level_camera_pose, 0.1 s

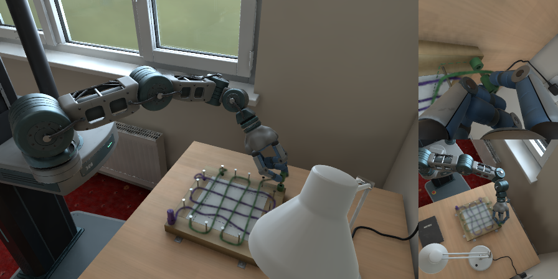R 213 579 646, 51 70 -49, 50 -71 -49, 0, tips 0 21 128, 16 0 157, 0 -19 96, -15 0 156. Base. Camera 665, 0 57 82, 100 0 0
R553645412551570451550429451000t500500500i500500500m500500500r500500500 B500500500

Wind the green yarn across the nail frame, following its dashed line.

Rt500507492i487501493m500495501r513500493
